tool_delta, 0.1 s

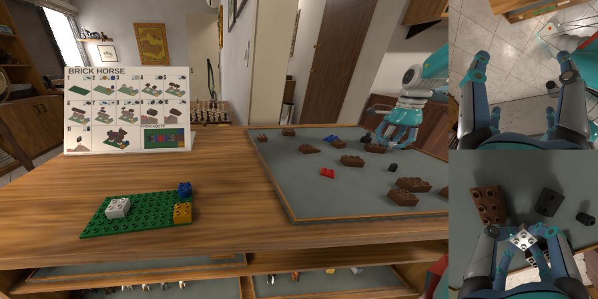R 578 241 506, 2 100 1, 92 -2 38, 25, tips 0 -18 122, 19 0 122, 0 20 122, -19 0 122. L -399 -209 -93, 1 100 0, 82 0 58, 126, tips 0 73 123, 73 0 123, 0 -73 123, -73 0 123. Base. Head -35 28. Camera 1098, 0 46 89, 100 0 0

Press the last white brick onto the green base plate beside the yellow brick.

R500500488500500500485t500528481i461500468m500461469r538500469 L500500500 B500500500 E500500
